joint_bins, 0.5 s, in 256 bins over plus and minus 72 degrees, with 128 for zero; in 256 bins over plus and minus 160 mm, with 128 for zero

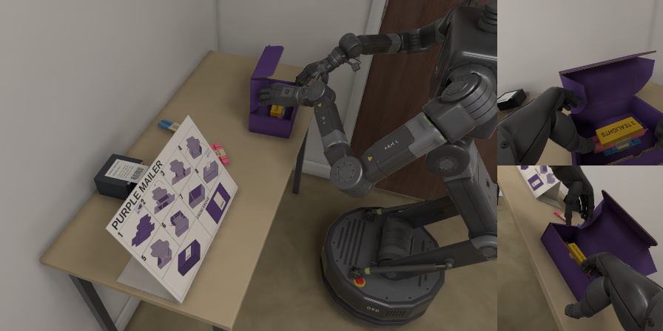R joints 24 47 -39 113 43 -51 9, 455 -167 864, 17 10 -98, 79 58 19, 77, tips 15 1 125, 21 94 126, 4 92 125, -13 93 121, -27 94 108. L joints 41 24 -59 103 2 -59 84, 542 0 920, 35 -45 -82, -94 -15 -31, 74, tips 15 -1 125, 21 -90 126, 4 -92 125, -12 -92 122, -27 -94 107. Torso joints 329. Base. Camera 226 1121 1769, 24 -66 -71, -93 -36 1

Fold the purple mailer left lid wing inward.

128 128 128 128 128 128 128 197 128 128 128 128 126 127 128 128 128 128 128 128 128 128 128 134 117 126 110 120 127 128 201 128 128 128 127 127 128 128 127 128 128 128 128 128 128 128 128 128 128 128
